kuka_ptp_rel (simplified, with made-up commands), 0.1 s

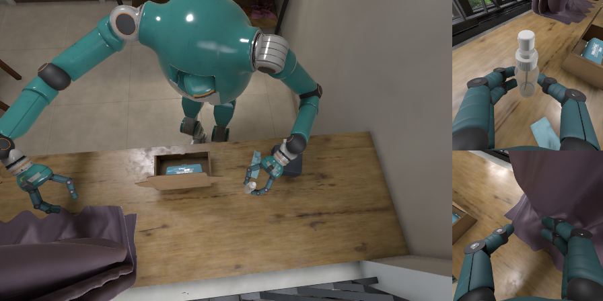R joints 63 58 -19 71 97 -71 43, 657 -280 564, 40 64 -66, 85 -53 0, 45, tips 0 -32 146, 12 30 147, -12 30 147. L joints -4 41 19 129 71 -53 64, 421 309 467, 71 -48 -51, -56 -83 0, 28, tips 0 22 145, 12 -23 146, -12 -23 146. Torso joints 439. Base. Camera 617 217 1354, -33 -4 -94, -26 96 5

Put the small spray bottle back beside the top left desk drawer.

L: GRIP(13.8)
